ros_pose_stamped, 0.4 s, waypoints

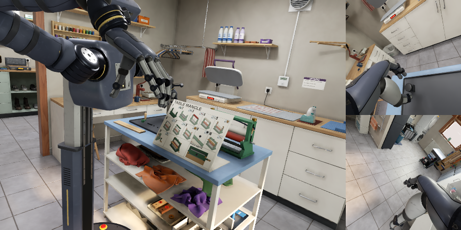R 392 -444 416, 0 0 -100, 100 0 0, 96, tips 15 -12 123, 21 106 124, 4 106 125, -13 107 122, -28 104 102. L 121 899 147, 0 1 -100, -8 -100 -1, 46, tips 15 -16 124, 24 -77 125, 6 -77 125, -10 -40 66, -21 -39 60. Base. Camera 579 -872 499, -24 94 -24, 96 27 10
right_pose: {position: {x: 0.3920, y: -0.4442, z: 0.4163}, orientation: {x: -0.707, y: -0.707, z: 0.000, w: 0.000}}
right_gripper: {position: 0.0960}
right_thumb: {thumb_x: 0.0149, thumb_y: -0.0121, thumb_z: 0.1231}
right_index: {index_x: 0.0211, index_y: 0.1057, index_z: 0.1242}
right_middle: {middle_x: 0.0039, middle_y: 0.1063, middle_z: 0.1253}
right_ring: {ring_x: -0.0125, ring_y: 0.1067, ring_z: 0.1216}
right_little: {little_x: -0.0282, little_y: 0.1044, little_z: 0.1022}
left_pose: {position: {x: 0.1207, y: 0.8985, z: 0.1474}, orientation: {x: -0.999, y: 0.041, z: -0.002, w: 0.007}}
left_gripper: {position: 0.0459}
left_thumb: {thumb_x: 0.0149, thumb_y: -0.0162, thumb_z: 0.1241}
left_index: {index_x: 0.0238, index_y: -0.0770, index_z: 0.1255}
left_middle: {middle_x: 0.0064, middle_y: -0.0772, middle_z: 0.1252}
left_ring: {ring_x: -0.0095, ring_y: -0.0405, ring_z: 0.0658}
left_little: {little_x: -0.0210, little_y: -0.0394, little_z: 0.0599}
base: {forward: 0.0000, left: 0.0000, turn_left: 0.000}

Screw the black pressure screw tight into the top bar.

right_pose: {position: {x: 0.3923, y: -0.4443, z: 0.4161}, orientation: {x: -0.707, y: -0.707, z: 0.000, w: 0.000}}
right_thumb: {thumb_x: 0.0149, thumb_y: -0.0120, thumb_z: 0.1231}
left_pose: {position: {x: 0.0808, y: 0.9323, z: 0.1365}, orientation: {x: -1.000, y: -0.012, z: -0.002, w: 0.007}}
left_gripper: {position: 0.0461}
left_thumb: {thumb_x: 0.0150, thumb_y: -0.0160, thumb_z: 0.1242}
left_middle: {middle_x: 0.0064, middle_y: -0.0773, middle_z: 0.1252}
left_ring: {ring_x: -0.0096, ring_y: -0.0406, ring_z: 0.0658}
left_little: {little_x: -0.0217, little_y: -0.0393, little_z: 0.0592}
